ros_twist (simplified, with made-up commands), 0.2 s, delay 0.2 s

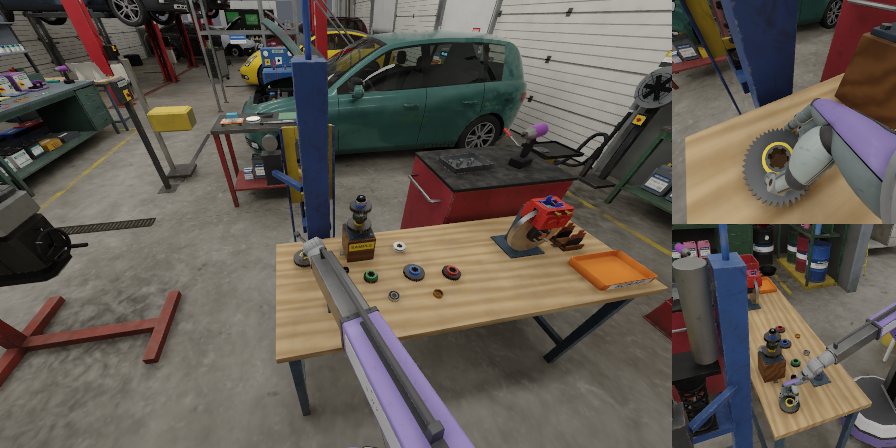R 829 413 31, 16 56 -81, 85 -49 -17, 40, tips 11 6 122, 15 88 122, 7 32 78, -8 29 71, -17 30 62. Camera 43 184 860, 77 9 -63, 12 -99 0

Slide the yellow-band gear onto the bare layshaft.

twist: {linear: {x: -0.105, y: -0.105, z: 0.165}, angular: {x: -0.01, y: -0.01, z: 0.57}}
gripper: {position: 0.024}
thumb: {thumb_x: 0.000, thumb_y: 0.000, thumb_z: 0.000}
index: {index_x: 0.000, index_y: 0.000, index_z: 0.000}
middle: {middle_x: 0.000, middle_y: -0.001, middle_z: -0.006}
ring: {ring_x: 0.000, ring_y: -0.002, ring_z: -0.006}
little: {little_x: 0.001, little_y: 0.000, little_z: -0.007}
